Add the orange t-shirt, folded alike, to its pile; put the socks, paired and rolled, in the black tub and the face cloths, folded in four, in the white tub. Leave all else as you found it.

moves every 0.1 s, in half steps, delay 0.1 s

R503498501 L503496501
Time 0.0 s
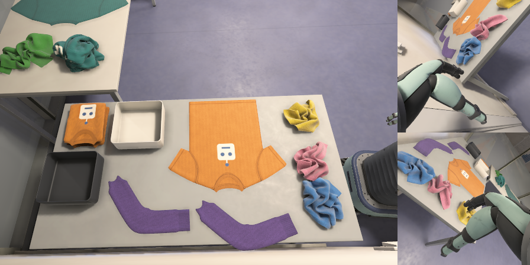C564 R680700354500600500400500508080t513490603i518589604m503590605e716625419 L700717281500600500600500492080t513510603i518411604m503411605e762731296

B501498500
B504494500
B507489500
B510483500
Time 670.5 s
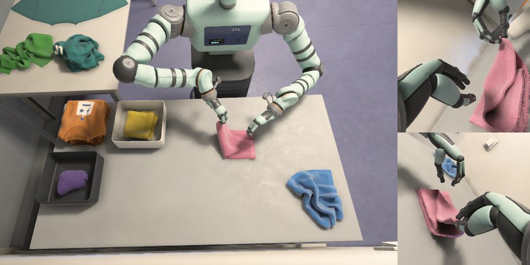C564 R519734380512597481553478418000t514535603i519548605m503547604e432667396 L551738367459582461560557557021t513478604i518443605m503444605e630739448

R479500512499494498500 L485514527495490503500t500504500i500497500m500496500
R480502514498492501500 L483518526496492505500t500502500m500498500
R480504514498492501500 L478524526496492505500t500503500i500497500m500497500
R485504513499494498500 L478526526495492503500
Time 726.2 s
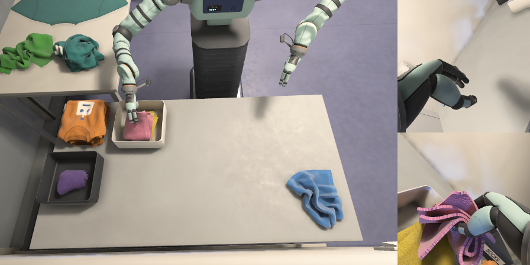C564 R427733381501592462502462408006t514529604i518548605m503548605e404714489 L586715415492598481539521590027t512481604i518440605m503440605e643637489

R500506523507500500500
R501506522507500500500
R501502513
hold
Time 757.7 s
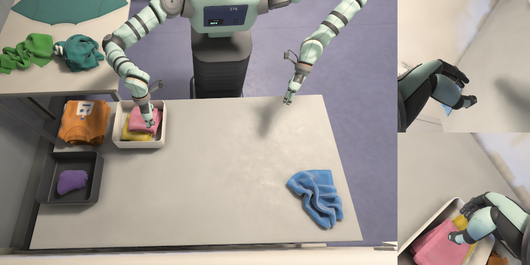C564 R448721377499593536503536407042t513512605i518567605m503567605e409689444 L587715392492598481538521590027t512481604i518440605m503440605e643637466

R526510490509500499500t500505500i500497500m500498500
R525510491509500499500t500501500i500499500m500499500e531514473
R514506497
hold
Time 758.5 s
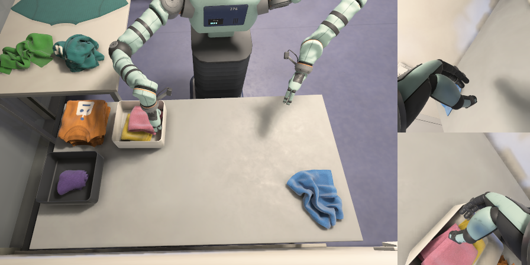C564 R455724374499590544502544410039t513513605i518565605m504566605e417691437 L587715392492598481538521590027t512481604i518440605m503440605e644637466

B513527500
B517536500
B521545500
B524551500
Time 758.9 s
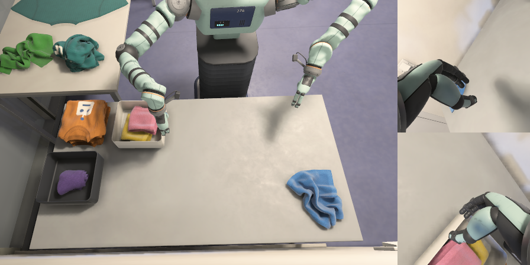C564 R465724370499590544503544410039t513513605i518565605m504566605e427691433 L597715388493598481538521590027t512481604i518440605m503440605e654637461

B527555500
B528557501
B527558501
B525555500
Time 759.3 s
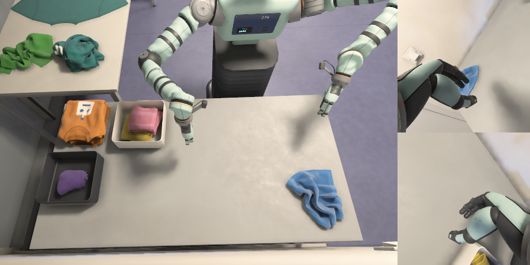C564 R493724357499590544503544410039t513513605i518565605m504566605e457691419 L625715375492598481538521590027t512481604i518440605m503440605e685637448

B524550500
B521543501
B516534500
B511524500
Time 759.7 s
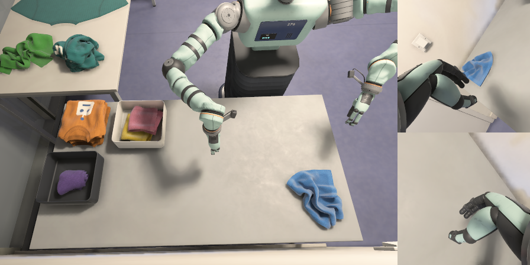C564 R515724348498590544503544410039t513513605i518565605m504566605e477691411 L647716366492598481538521590027t512481604i518440605m503440605e704637440

B507514500
hold
hold
hold
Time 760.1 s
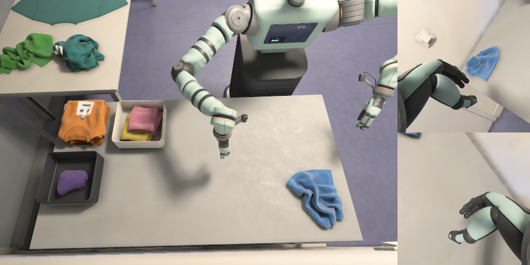C564 R520724346499590544503544410039t513513605i518565605m504566605e480691409 L652715364492598481538521590027t512481604i518440605m503440605e708637438

hold
hold
hold
hold
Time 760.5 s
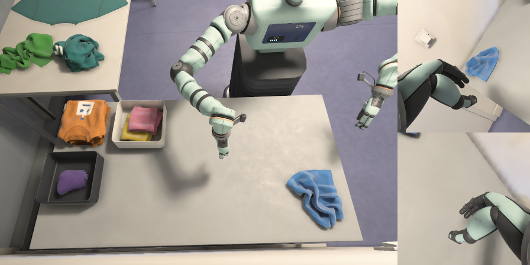C564 R519724346499590544503544410039t513513605i518565605m504566605e480691409 L652715364492598481538521590027t512481604i518440605m503440605e708637438

hold
R515502498495492499500 L495502496502502499500t500501500
R534508492491484496500 L494510490503504498500i500499500m500499500
R541510488490482494500 L495516487503504498500e488506470
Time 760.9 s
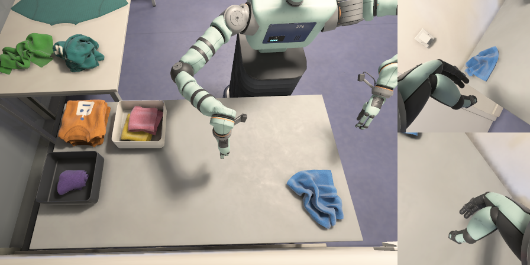C564 R522725345498591541507541409039t513513605i518565605m504566605e482693408 L651716363492598482539520590028t512481604i518440605m503440605e706637435

R540508489487484494500 L494516485503504498500t500501500e490510471
R540508489487484494500 L494514485503504498500e489508472
R540508489488482495500m500499500 L493512488503504498500i500499500m500499500e487506473
R538508490488482495500 L493512488503504498500e483506470
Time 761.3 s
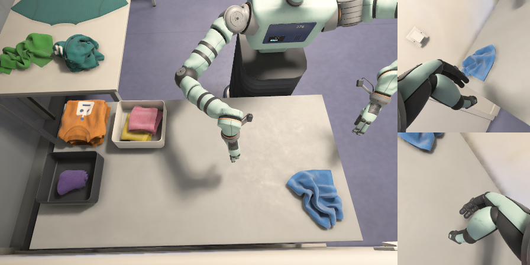C564 R531728341497594533520533408039t513513605i518565605m504566605e486698406 L650720359494599485542516589029t512482604i518439605m503439605e704638430

R539508492489482493500 L492512486503504498500t500501500e483506470
R539510492489482493500 L493514488503504498500e484506472
R538510490488482495500t500501500 L495514487503504498500m500499500e481506471
R538508490488484495500 L494512485503504498500t501501500e482506473
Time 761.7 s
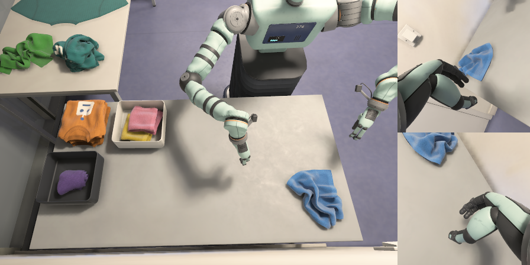C564 R539730338497597524535524409039t513513605i518565605m504565605e490703405 L648724356495599489545512588031t512482604i518439605m503439605e701639425

R540508489490484494500 L493512488503504498500i500499500
R540510489489482493500 L493512488503504498500
R538508490487482494500 L494514485t500501500
R538508490488482495500 L492514486503502498500
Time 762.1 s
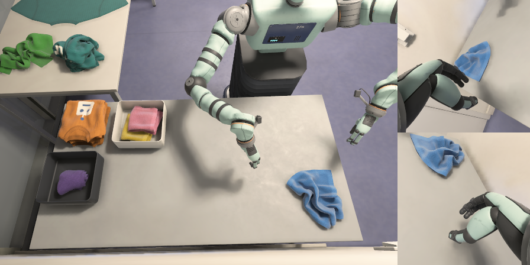C564 R548733335499599516547515413038t513514605i518565605m504565605e495708404 L647728353496600492548509587032t513483604i518438605m503438605e697640420

R538508490488482495500 L493514488503504498500t500501500i500499500m500499500
R538508490487484494500 L493512488503504498500t500501500e476504474
R538510490487484494500i500499500 L493514488503504498500t500501500
R539510492490482494500 L493514488503504498500t500501500
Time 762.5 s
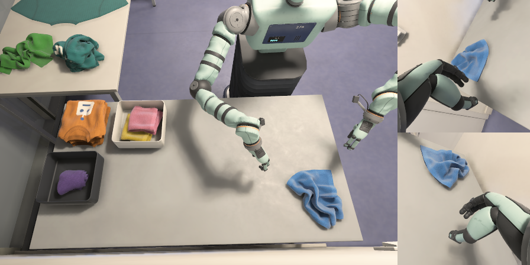C564 R557736332501600507559505419038t513514605i518565605m504565605e500712403 L645731349497600495550506586034t513484604i518437605m503437605e692640415

R538510490490482494500 L493514488503504498500t500501500m500499500
R538508490487482494500 L492514486503504498500t500501500
R538510490487482494500m500499500 L492514486502504496500t500501500i500499500e461504472
R538510490488484495500 L493512483e486522480
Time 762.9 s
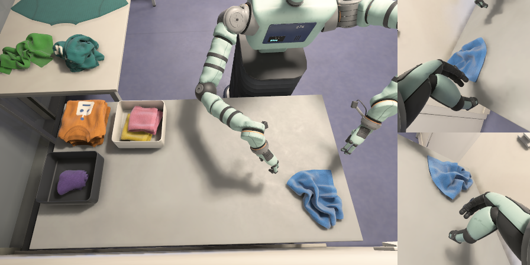C564 R565738329505600499569496428038t513514605i518564605m504565605e505715402 L644735346499600498553502585035t513485604i518437605m503436605e684639409

R536508491490484494500 L495512487503502498500e519542489
R523502496494490497500 L498506497e514530492
L498500504e502510496
L496496505500502500500e501506497
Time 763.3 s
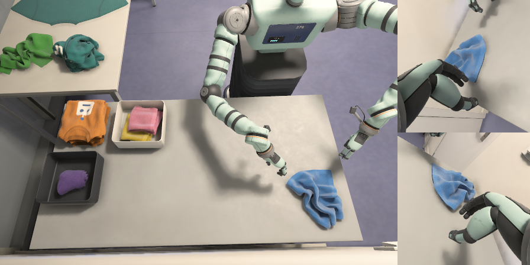C564 R572740327508600494575490435037t513514605i518564605m504564605e509716402 L643738343500600500554500584036t513485604i518436605m503436605e686644408

Le500508496
Le501506497
hold
R501498502
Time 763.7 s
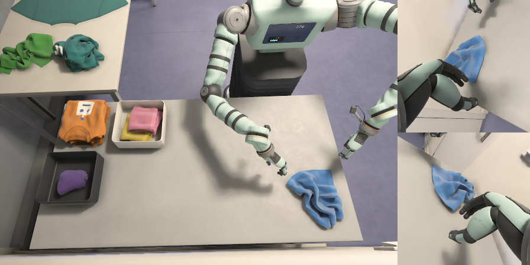C564 R571740327508599493575490435037t513514605i518564605m504564605e509716402 L643738343500600500555500583036t513485604i518436605m503436605e686644408

hold
L499498505
hold
L497496506
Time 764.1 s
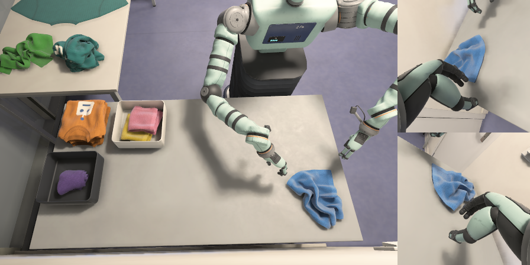C564 R572740327508599493575490435037t513514605i518564605m504564605e509716402 L643738343500600500555500583036t513485604i518436605m503436605e686644408

hold
hold
hold
R512500493499496498500 L491508489498504501500
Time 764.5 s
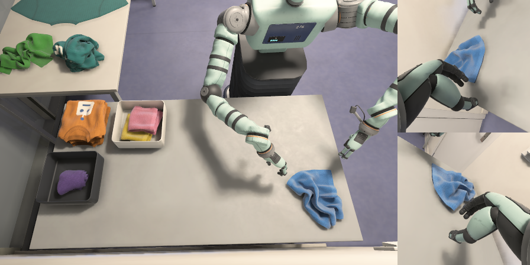C564 R572740327508599493575490435037t513514605i518564605m504564605e509716402 L643738344500600500555500583036t513485604i518436605m503436605e685643408

R528504484499494498500m500501500 L485516474498508501500
R533508481499494498500 L485520470498510501500
R532510484 L486518471498510501500
R529508486497496499500 L486516476497510502500
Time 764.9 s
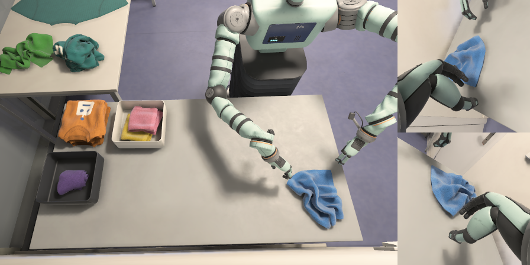C564 R578743322509599493578489438038t513514605i518564605m504565605e516715399 L640742337500600500561500579036t513485604i518436605m503436605e689656405

R524510489497494499500i500501500 L485516478497510502500
R522510490499494498500 L485516481497510502500
R521510488499494498500 L487516482498510501500
R517512490496494498500 L489516485498510501500
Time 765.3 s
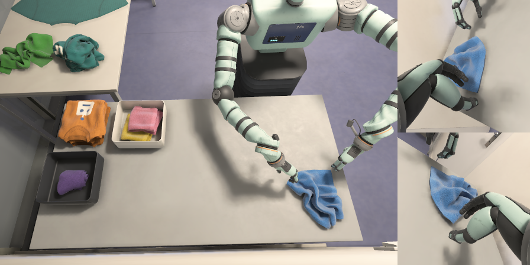C564 R583745320510599493580488442038t513514605i518565605m504565605e521714397 L637746332498600498566502575036t513485604i518436605m503436605e689664403

R515512494 L491518489498508501500
R511514496499498498500 L492518493498506501500
R512514498500498500500 L491516496
R510516497 L494516497
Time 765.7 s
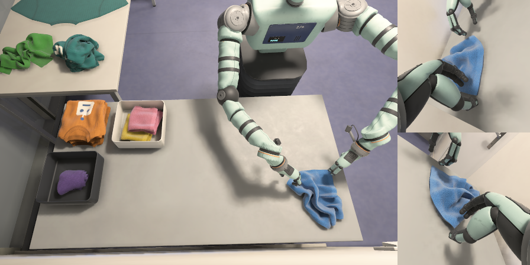C564 R587750317512599492582486444038t513514605i518565605m504565605e527713396 L635751329498600498570503571036t513485604i518436605m503436605e688673401

R508516498 L494516497
R508518498500498500500 L494518497
R506520499 L495516499497502499500
R504520500 L496516498
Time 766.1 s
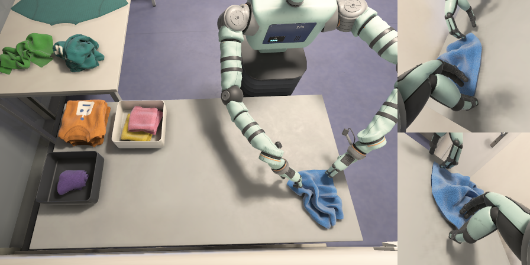C564 R589755316512599493582486445038t513514605i518565605m504565605e531713396 L634755328498600498571503571036t513485604i518436605m503436605e686677400

R501518502 L496516500
R499510503 L497508502500500500500
hold
hold
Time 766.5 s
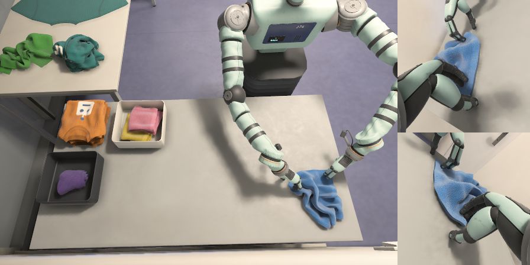C564 R589757316511599492582486445038t512514605i518565605m504565605e533713396 L634758328498600497571504570036t513485604i518436605m503436605e685680400

Rt500499500 L499500503
R499500503t500502500i500497500m500497500 Lt500498500i500502500m500502500
R501500502t500504500i500498500m500499500 Lt500497500i500501500m500501500
R503500501t501509499i500495500m500498500 Lt501492499i500504500m500502500
R504500500499500498500t501514498i500492499m500496499 Lt501487498i499508499m500504500
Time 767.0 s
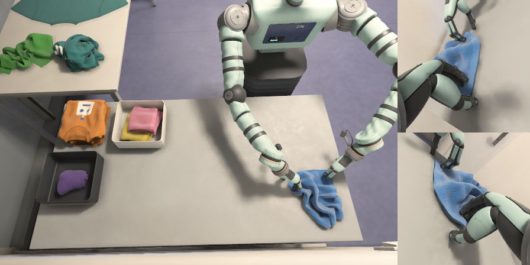C564 R590757316511599493582487445034t513517604i518563605m504563605e534712396 L634758328497600497571504570032t513482604i518437605m503437605e685680400

R504500500t501513497m500496499
R504498500t501512497i500491498m500495499 Lt499500501i500502501
R503498501t500506499i500494499m500496500 Lt499501502i500502501m500504501
R503498501t499493502i500501501m500501501 Li500503501
